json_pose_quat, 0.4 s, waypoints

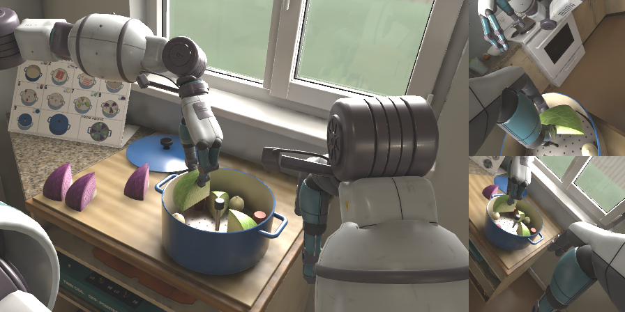R 450 -453 295, 1 0 -100, 92 39 1, 119, tips 21 -14 152, 30 130 154, 6 130 154. L 605 -158 215, 0 0 -100, 46 89 0, 10, tips 21 -36 153, 23 -77 155, 9 -56 78. Base. Camera -23 -551 672, 79 39 -48, 48 -87 9
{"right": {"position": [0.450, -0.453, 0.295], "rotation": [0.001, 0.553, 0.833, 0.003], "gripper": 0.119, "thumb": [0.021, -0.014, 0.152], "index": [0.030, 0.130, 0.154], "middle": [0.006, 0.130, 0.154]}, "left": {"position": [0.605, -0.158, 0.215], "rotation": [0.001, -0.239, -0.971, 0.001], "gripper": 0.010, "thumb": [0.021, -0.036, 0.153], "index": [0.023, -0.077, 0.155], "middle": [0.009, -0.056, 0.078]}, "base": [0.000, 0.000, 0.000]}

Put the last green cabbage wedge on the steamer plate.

{"right": {"middle": [0.006, 0.130, 0.155]}, "left": {"position": [0.606, -0.157, 0.162], "rotation": [0.001, -0.235, -0.972, 0.001], "gripper": 0.000, "thumb": [0.023, -0.051, 0.149], "index": [0.025, -0.063, 0.150]}}
